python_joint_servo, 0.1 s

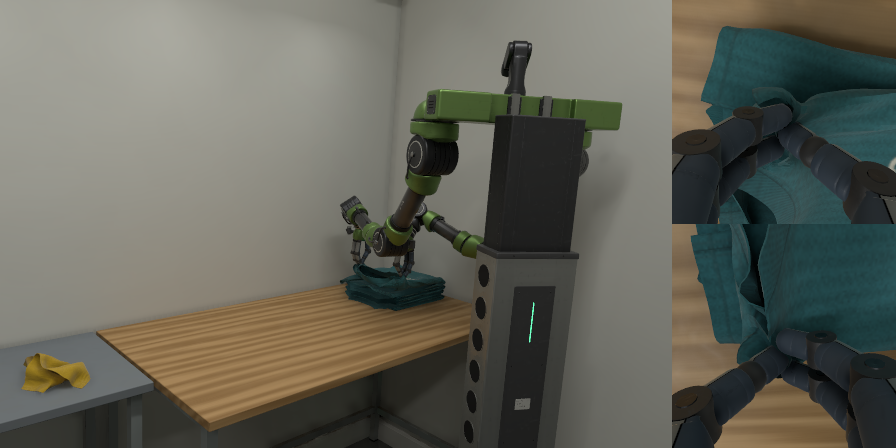R joints -35 25 87 41 -103 108, 475 145 941, 0 0 -100, 50 -86 0, 0, tips 0 -6 145, 12 4 146, -12 5 147. L joints 10 30 78 37 -92 117, 668 257 942, 0 0 -100, 50 -86 0, 0, tips 0 5 146, 12 -4 147, -12 -6 147. Torso joints 660. Base. Camera -1489 863 1449, 96 -22 -16, -21 -98 5
right.servo_j([-0.616, 0.431, 1.512, 0.719, -1.793, 1.877])
right.gripper.move(0.000)
right.move_thumb(0.000, -0.006, 0.145)
right.move_index(0.012, 0.004, 0.146)
right.move_middle(-0.012, 0.005, 0.147)
left.servo_j([0.171, 0.524, 1.367, 0.642, -1.598, 2.041])
left.gripper.move(0.000)
left.move_thumb(0.000, 0.005, 0.146)
left.move_index(0.012, -0.004, 0.147)
left.move_middle(-0.012, -0.006, 0.147)
torso.move(0.660)
base.move(0.000, 0.000, 0.000)

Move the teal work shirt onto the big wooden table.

right.servo_j([-0.618, 0.432, 1.517, 0.720, -1.797, 1.883])
right.move_thumb(0.000, 0.025, 0.124)
right.move_index(0.012, -0.020, 0.132)
right.move_middle(-0.012, -0.021, 0.132)
left.servo_j([0.173, 0.526, 1.369, 0.643, -1.602, 2.043])
left.move_thumb(0.000, -0.027, 0.123)
left.move_index(0.012, 0.023, 0.131)
left.move_middle(-0.012, 0.020, 0.132)
